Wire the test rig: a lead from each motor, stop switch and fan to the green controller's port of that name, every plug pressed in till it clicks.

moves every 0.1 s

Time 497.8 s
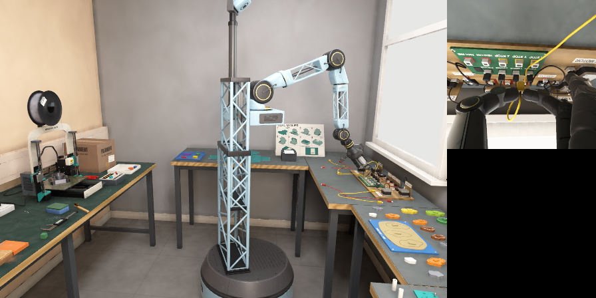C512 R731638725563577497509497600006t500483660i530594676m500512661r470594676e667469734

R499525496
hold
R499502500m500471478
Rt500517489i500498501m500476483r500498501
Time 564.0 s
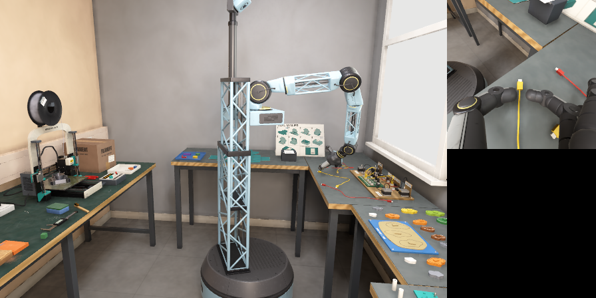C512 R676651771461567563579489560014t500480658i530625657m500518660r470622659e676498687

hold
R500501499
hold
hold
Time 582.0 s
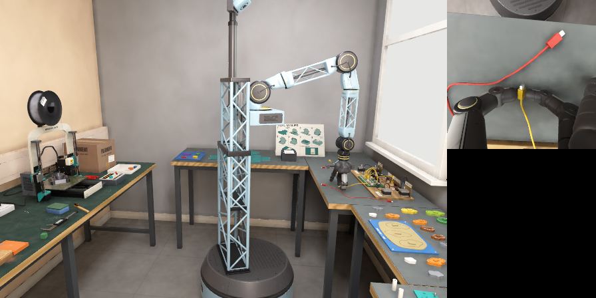C512 R679660691499600500510500600011t500481657i530624658m500515659r470624658e671474693

Rt500506497i500493506m500490495r500493506
Rt500507497i500492506m500491496r500492506
Rt500506498i500492506r500492506
Ri500492506m500491496r500492506
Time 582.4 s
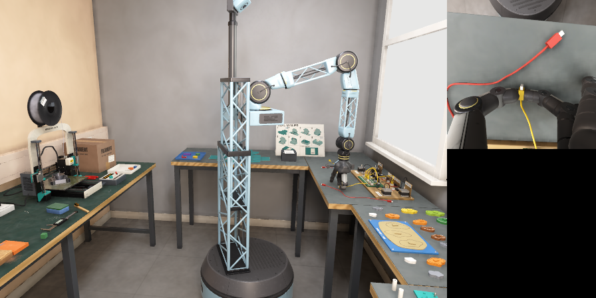C512 R679659691500600501510499600005t500484655i530617663m500513659r470617663e670474692

Rt500505499i500492506m500490495r500492506
Rm500489495r500492506
R500498499i500492506
R500495499t500506498m500488494r500492505
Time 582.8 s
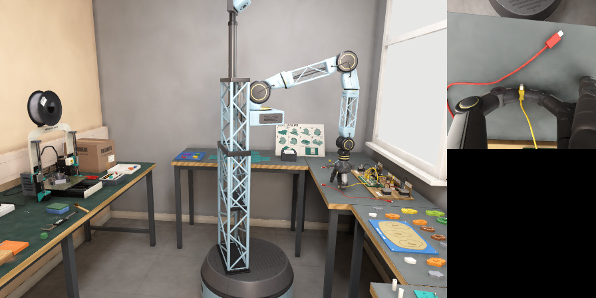C512 R679659691500600502510498600005t500484656i530614666m500513660r470614666e670474690

R499488499i500492505r500492505
R499483500i500496502r500493505
R500487501i500498501r500492504
Ri500495503r500496502
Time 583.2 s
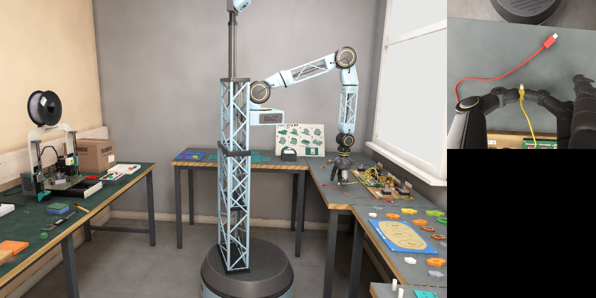C512 R678653691500600500510500600004t500485656i530607671m500513660r470604672e668468692

hold
Rm500487493r500497501
hold
R499497500t500505499r500496502
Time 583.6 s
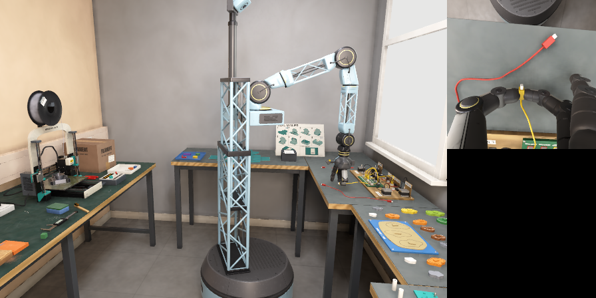C512 R678653691499600500510500600004t500485656i530602674m500513660r470599674e668468692

R496487505500501500500i500499500m500487492r500495502
R491475512
R486464518501502500500i500499500
R484460522501504500500i500497501
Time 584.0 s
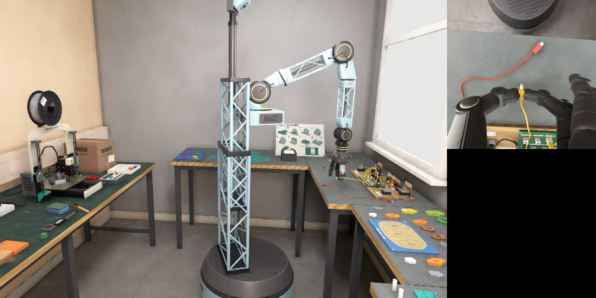C512 R675644696500600501512499599004t500485657i530600674m500512660r470594676e664459696

R483469529502504500500
R483484537502504500500i500496502
R488509538502504500500
R494530535502504500500
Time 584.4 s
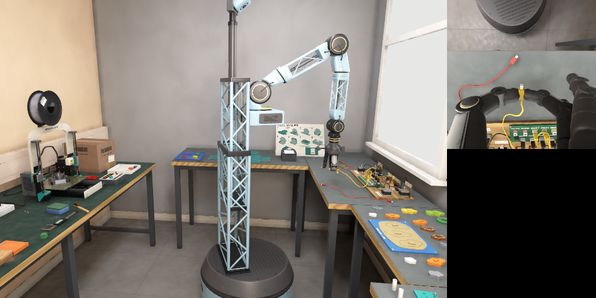C512 R668637710501600503518497598004t500485657i530596676m500512660r470594676e661452705

R496543529502504500500e523542527
R498544525501503499500e521544525
R498539517501502499500e517540516
R499531508t500504499i500499500m500490494
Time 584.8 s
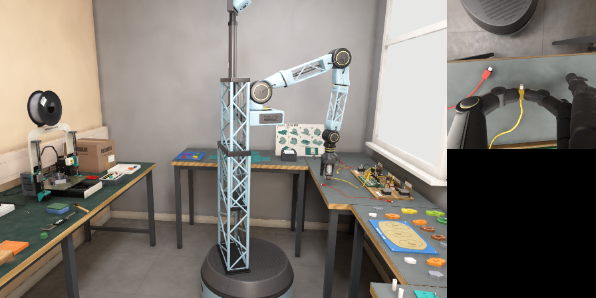C512 R667655721501600505523495597004t500485657i530596676m500513660r470594676e670470715

R500518502t500501499m500496498
Rt500499500i500499501m500501500
hold
Rt500499500
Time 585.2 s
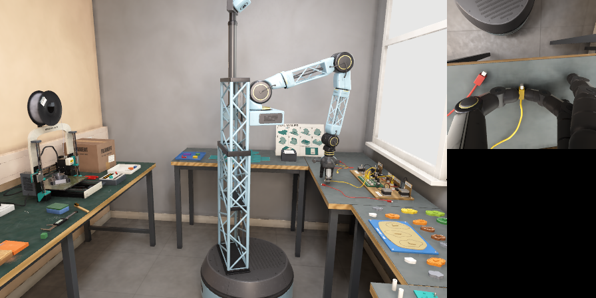C512 R667658721502600508523491597008t500484657i530597675m500514661r470596676e672473711

Rt500499500m500500499
Rt500497500m500502499
Rt500492500i500506497m500508499r500509496
Rt500488501i500513493m500511500r500512494
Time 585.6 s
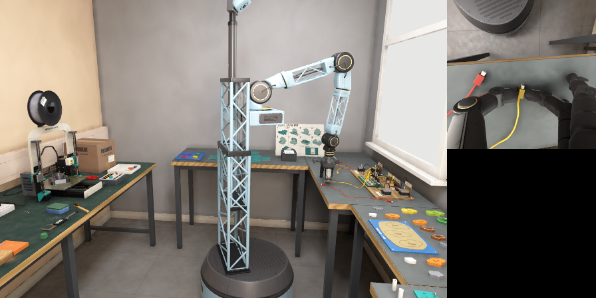C512 R667658721502600509523491597013t500480657i530597676m500517660r470597675e672473710

Rt500487502i500526483m500512500r500524485
Rt500489501i500524483m500510500r500518488
Ri500516487r500519485
Rt500493501i500505495r500508493
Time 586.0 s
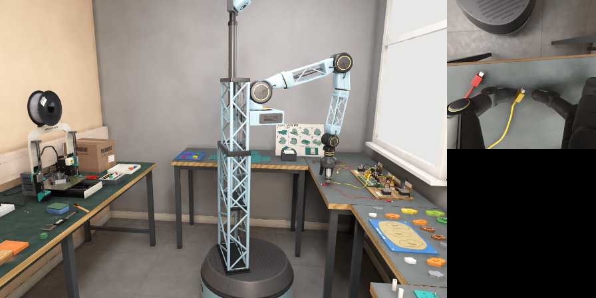C512 R667659722502600506523494597037t500469657i530624658m500530660r470621660e672474715

Rt500494502i500501499
Rt500495502
Rt500496502
hold
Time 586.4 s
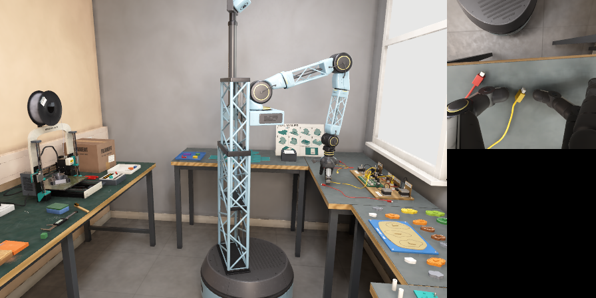C512 R667659721502600505523495597042t500465657i530625657m500531660r470625657e672474717

Rt500497502
hold
Rt500498502
hold
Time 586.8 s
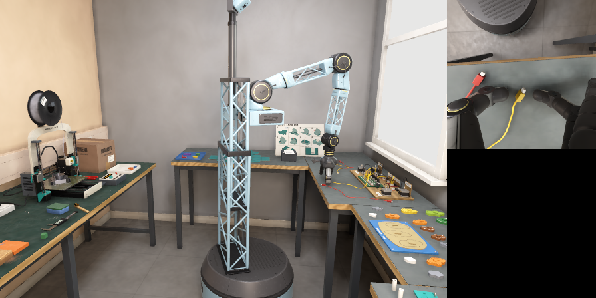C512 R667659721502600505523495597043t500465658i530625657m500531660r470625657e672474717

Rt500499502
R499500500
R499496500
R499491500t500499501
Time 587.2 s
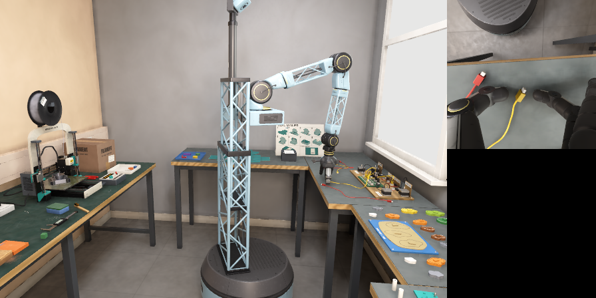C512 R667658721502600505523495597043t500464659i530625657m500531660r470625657e671473717

R500483500t500501499
R500477500t500502499
R500476500t500502499
R500480500t500502499
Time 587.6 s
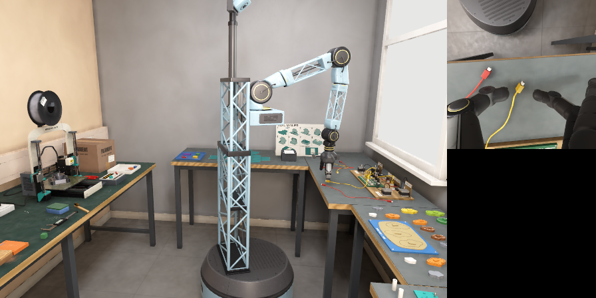C512 R667650721502600505523495597042t500465659i530625657m500531660r470625657e668465716

R500488500
hold
hold
hold
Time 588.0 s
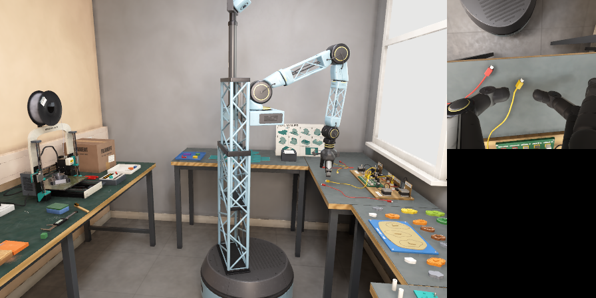C512 R667647721502600505523495597041t500466658i530625657m500531660r470625657e667462715

R501504499499507502500t500504500m500497500
R502509499498514503500t500508500m500493500
R504512499497520503500t500510500m500490500
R503513498496524504500t500500499m500499500
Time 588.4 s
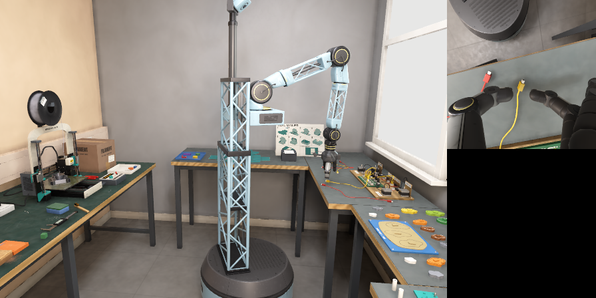C512 R668651721498600502545499590026t500474658i530625657m500524660r470625657e668465717

R503513499496523504500t500501499i500497502m500496498r500497503
R502514499496520503500t500499500i500499500m500498500r500500501
R501515499497512501500t500503500i500501499m500496500
R501514500t500504500m500496501r500501499
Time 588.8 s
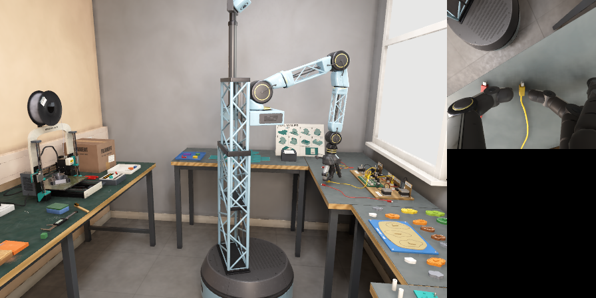C512 R668657720494600498565506576024t500474658i530624657m500521660r470624658e670471723

R500509500500500500500t500505500m500496500
Rt500504500m500495500
Rt500504500m500495500
R500501500t500504500m500495500
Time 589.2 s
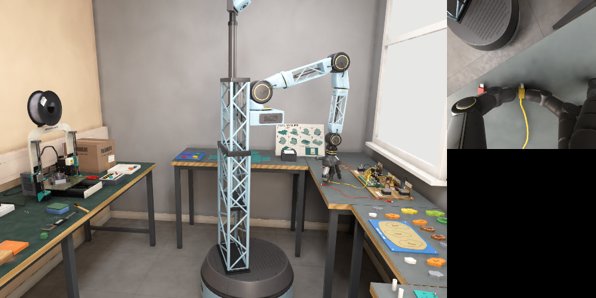C512 R668658720495600498565505576014t500478658i530625657m500516660r470623658e671473723

Rt500504500m500495500
Rt500504500m500495500
Rt500504499m500495500
Rt500501499m500498499
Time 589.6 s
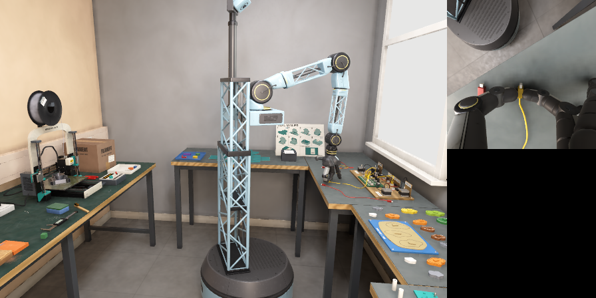C512 R669659720495600498564505576006t500482659i530625657m500511660r470623658e671473723

Rt500503497i500495504m500495496r500499501
Rt500506496i500493506m500490494r500495504
Rt500507496i500493506m500489494r500491507
Rt500507496i500492506m500489494
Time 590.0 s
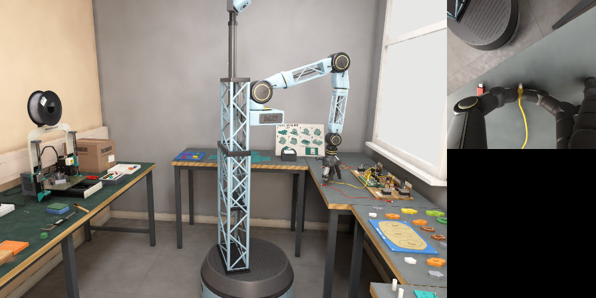C512 R669658721495600498564504576005t500482657i530620661m500510659r470621660e671473723

Ri500492506
Rt500507497i500492506r500492506
Ri500492506
hold
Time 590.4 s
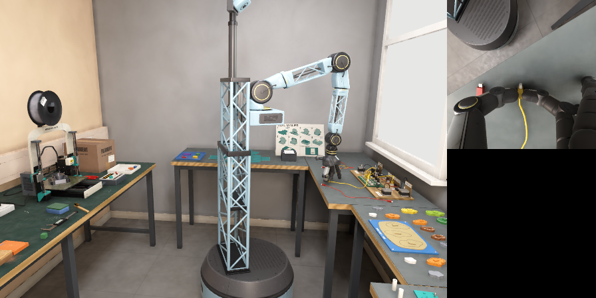C512 R669658721496600499564503576004t500483657i530617663m500510659r470619662e671473722

R498499498i500492506m500489494r500492506
R498496498
R499491499i500492505r500492506
R500487500i500492505r500492505
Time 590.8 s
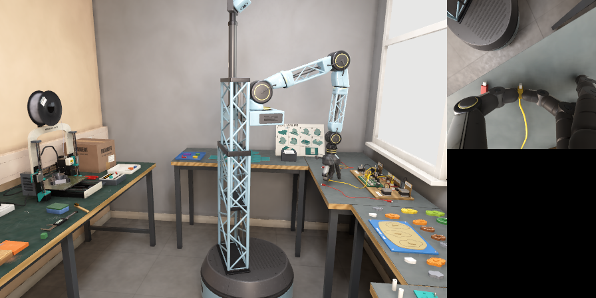C512 R668655720495600498564504576004t500483657i530609669m500510659r470611668e670471722

R501490500i500492505r500492505
R500496500i500492505r500492505
Ri500493504r500492505
hold
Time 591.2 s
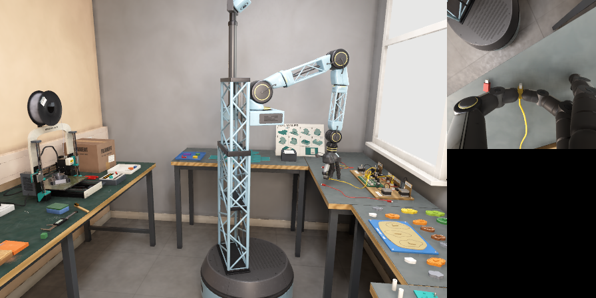C512 R668654720494600498564505576004t500483657i530600674m500510659r470601674e669468723

R500499502
R498496513499501499500
R496494527499503498500
R495492540499506497500i500498500
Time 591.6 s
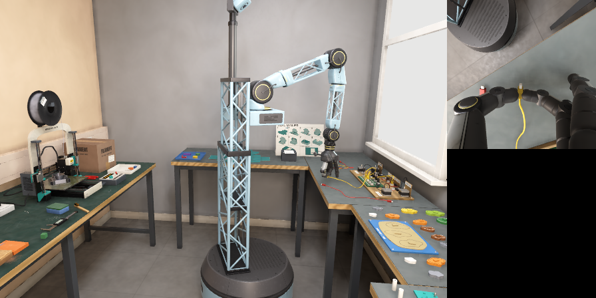C512 R667652728496600497567505574004t500483657i530599675m500510659r470600675e668467729

R496492546499509495500
R500495548501511495500i500498501
R505500549503511495500i500498501
R510507546505510496500
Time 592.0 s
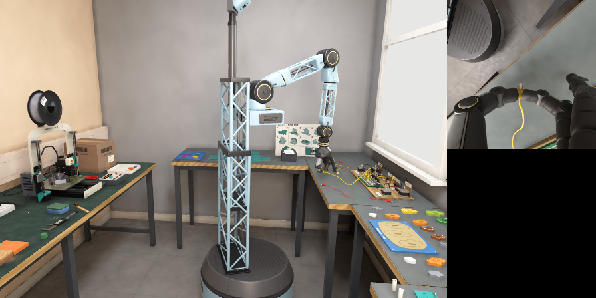C512 R668651749503600499578498563004t500483657i530596676m500510659r470600675e663465746

R513513541505508497500
R510520528504505498500
R505523514503502499500t500505498m500491496
R501515504t500502500m500497499
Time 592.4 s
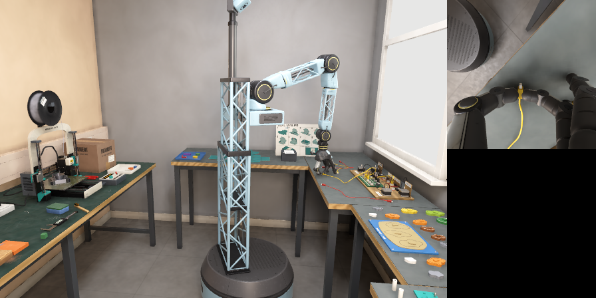C512 R672658759506600504582492557005t500482657i530595676m500511659r470600675e665473750

Rt500499500m500500499
R500505500499500501500m500500499
Rt500499499m500500499
Rt500499499m500501499
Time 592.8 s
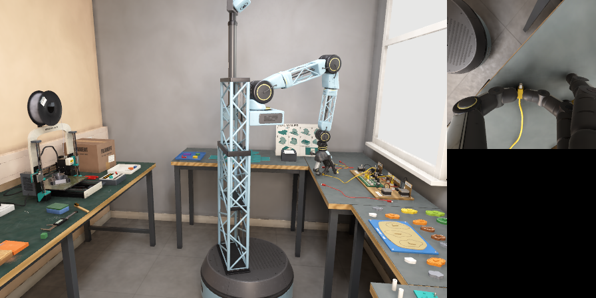C512 R672659759507600506582491556008t500481657i530596676m500512659r470600675e666474746

Rt500497500m500503500
Rt500493500i500506497m500509500r500506497
Rt500490501i500520489m500512501r500516490
Rt500489502i500518490m500513501r500517488
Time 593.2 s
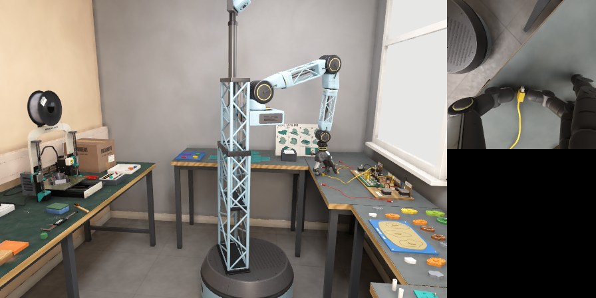C512 R672659759507600505582491556024t500474657i530609669m500522660r470610669e666474747

Rt500490501i500523483m500511501r500510492
Rt500489501i500513489r500509493
Rt500490501i500508493r500509493
Rt500492502
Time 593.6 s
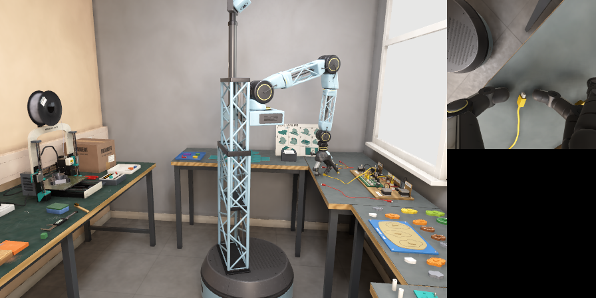C512 R672659759506600504582493557042t500465657i530624657m500530660r470623659e666474749

hold
Rr500501499
hold
Ri500501499
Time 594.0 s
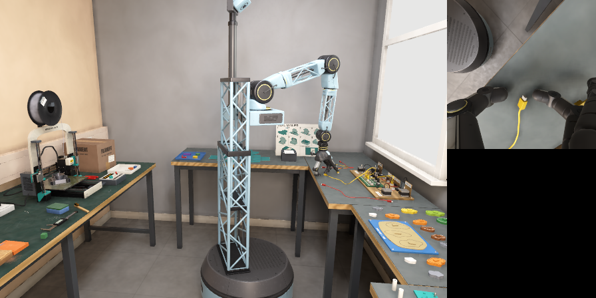C512 R672659759505600504582493557044t500463657i530624657m500531660r470623658e665474749

Rt500498502r500502498
hold
R500501498t500499502
R500497498
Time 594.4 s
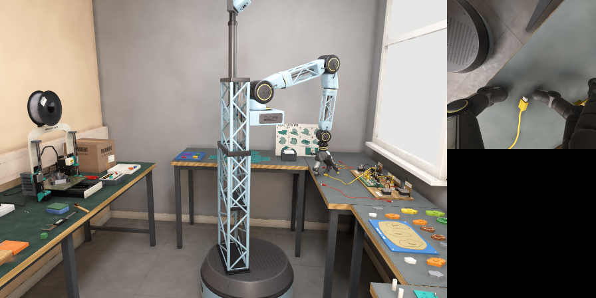C512 R672659759505600504582494557044t500463658i530625657m500531660r470623659e665474749

R500491498t500500502
R500483499t500502500
R500477500t500504499
R500476500
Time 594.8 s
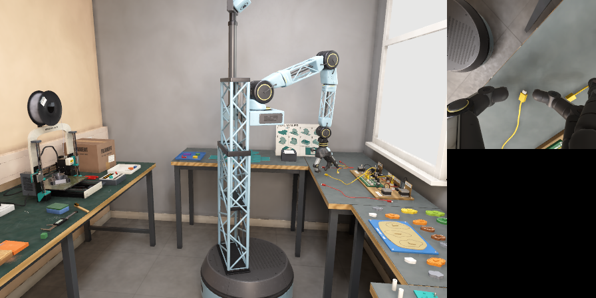C512 R672651759506600504582493557043t500465659i530625656m500531660r470623659e663468749

R499479499t500503499
R500488499
R500496500
hold
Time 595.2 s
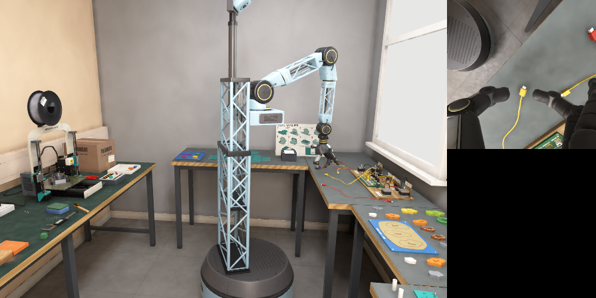C512 R672647759506600504582493557041t500466658i530625656m500531660r470623659e661462748

hold
hold
hold
hold
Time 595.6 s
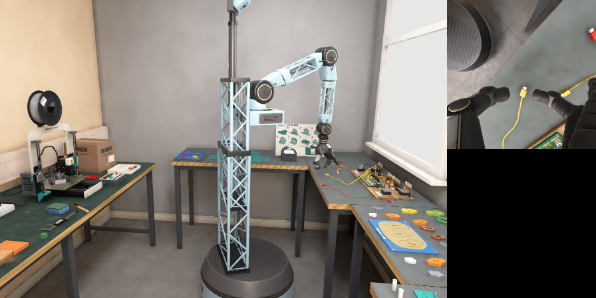C512 R672647759506600504582493557041t500467658i530625656m500531660r470623659e660462748

hold
hold
hold
hold
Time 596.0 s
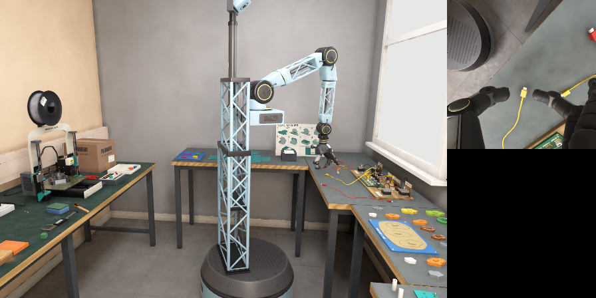C512 R672647759506600504582493557041t500467658i530625656m500531660r470623659e660462748

hold
hold
hold
hold
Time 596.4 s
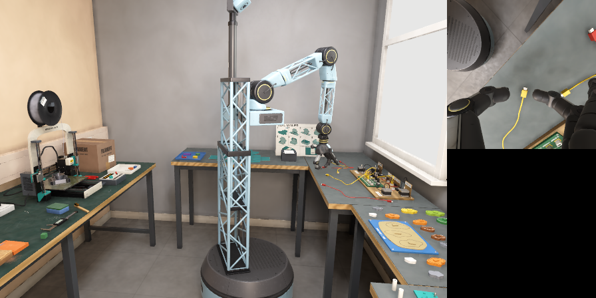C512 R672647759506600504582493557041t500467658i530625656m500531660r470623659e660462748

hold
hold
hold
hold
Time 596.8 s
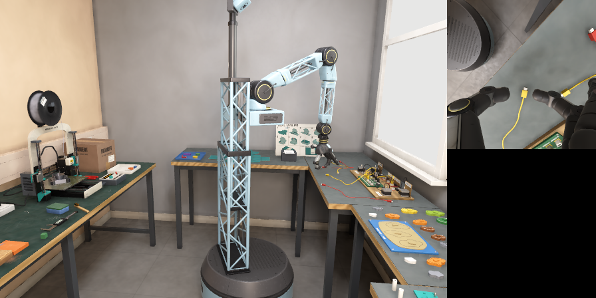C512 R672647759506600504582493557041t500467658i530625656m500531660r470623659e660462748

hold
hold
hold
hold
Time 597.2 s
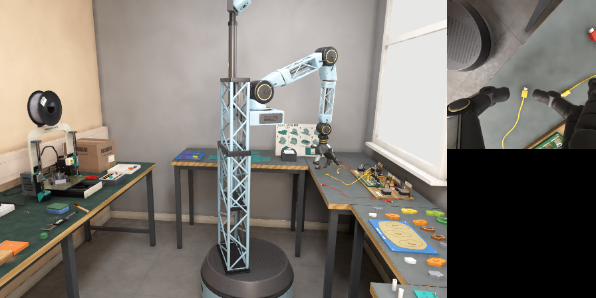C512 R672647759506600504582493557041t500467658i530625656m500531660r470623659e660462748

hold
hold
hold
hold
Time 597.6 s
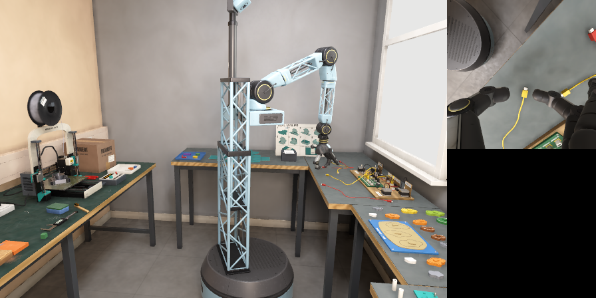C512 R672647759506600504582493557041t500467658i530625656m500531660r470623659e660462748

hold
hold
R501498499501508500500t500502500m500499500r500502498
R502496499502517501500t500505500m500495500
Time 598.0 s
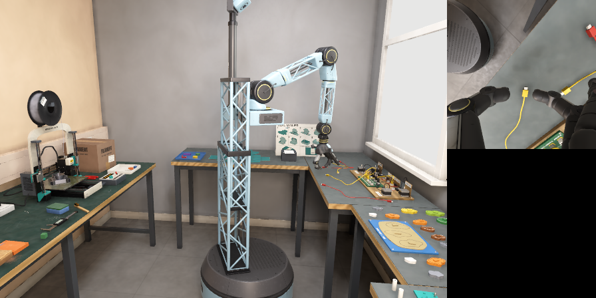C512 R672646759506600504586493550039t500467658i530625656m500530660r470623659e661462748

R503494498503526501500t500508500m500492500
R503494497503532502500t500511500m500489500
R503494497504534503500t500509500m500495500
R503494498504535503500t500502500m500495500
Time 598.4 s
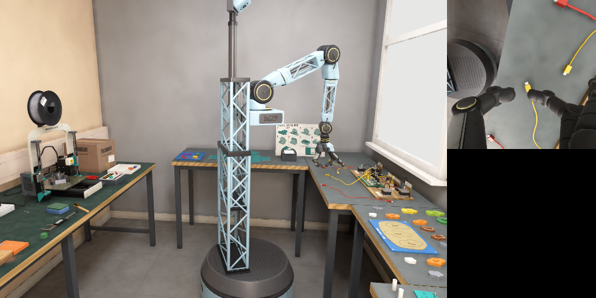C512 R673644758505600507600495504020t500477659i530625656m500521660r470622659e662460742

R502495497505535504500t500501499
R501496498505535504500t500502499
R502496497505535505500t500499499m500498499
R502495498505534506500t500502498i500498503m500494497r500501499
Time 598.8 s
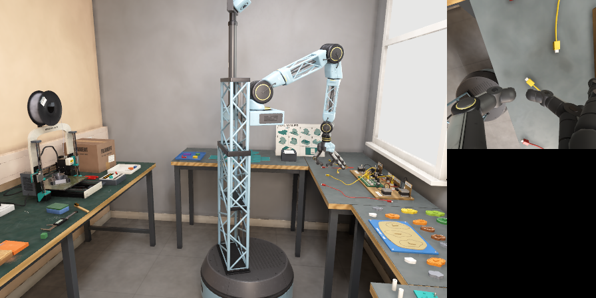C512 R674642757503599511588503453017t500478658i530625657m500518660r470622659e663459732

R502495498505534507500t500502500i500500501m500500499r500502498
R503496498506534508500t500502499i500499502m500498499r500502498
R503496498506534510500t500501501i500500499m500503502r500504496
R503496497505533511500m500502501e498497507
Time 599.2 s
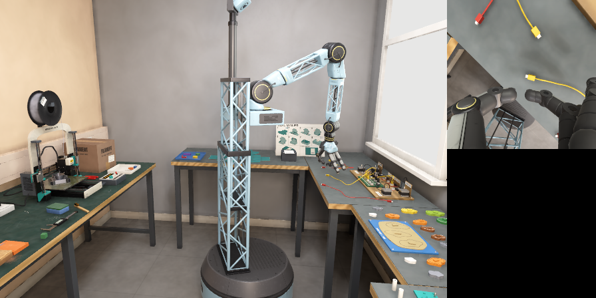C512 R675640756497598518552517416014t500479657i530623658m500517660r470621660e664458725

R503496498505533512500i500502499e496497519
R503496499505532513500r500503497
R504496497504532514500
R505496497504531516500
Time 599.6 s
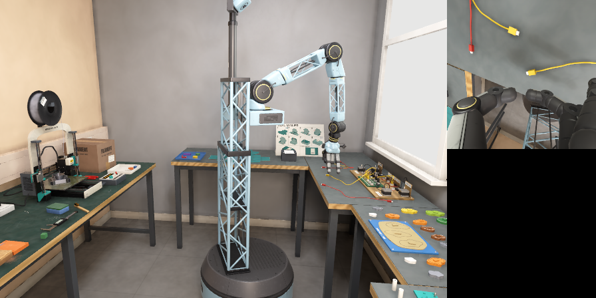C512 R676638755489595528501528404015t500479658i530625657m500518660r470620661e662458734

R504498497504530517500r500503497
R505499497504529519500
R505500496503528521500
R506501496503528522500r500503497
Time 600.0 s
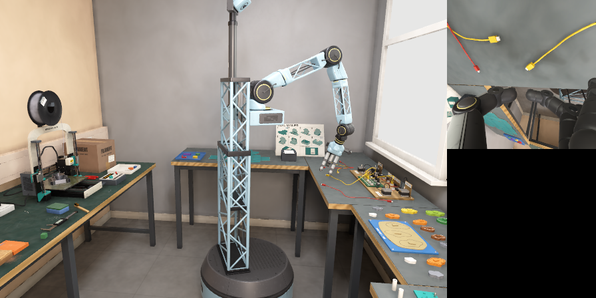C512 R678638754476589540453525415015t500479658i530625657m500518660r470619662e664463739

R506503496503526524500
R506505495503525525500r500503497
R506507496502523526500r500503497
R505508497502520526500r500503497
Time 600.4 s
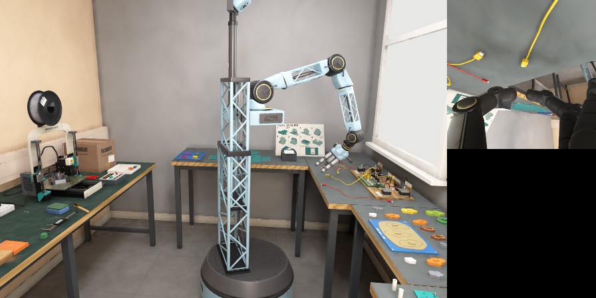C512 R680639753462576553420502440015t500479658i530625657m500518660r470617664e670476737

R503510498502514521500
R502512499502509514500
R501508500501504507500
Rr500506495e501506501
